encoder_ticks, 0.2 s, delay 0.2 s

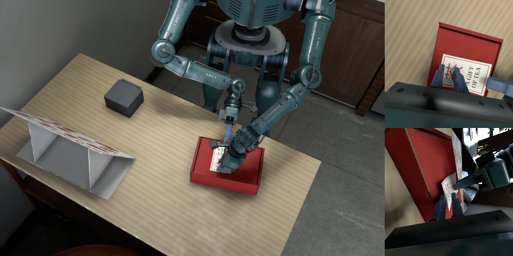R joints 65 14 -108 99 -3 -83 16, 506 4 101, 89 3 -45, 45 3 89, 14. L joints 68 3 -69 39 76 -73 -57, 602 6 90, 3 -33 -94, -100 -4 -1, 22. Torso joints 460. Base. Camera 1303 65 1314, -56 -13 -82, -25 97 1
2782,2205,818,3171,2011,1099,2233,14,2818,2077,1265,2491,2917,1215,1398,22,460,0,0,2048

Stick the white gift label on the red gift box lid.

2824,2335,821,3358,2077,1066,2211,14,2815,2071,1264,2477,2918,1217,1390,23,459,0,0,2048
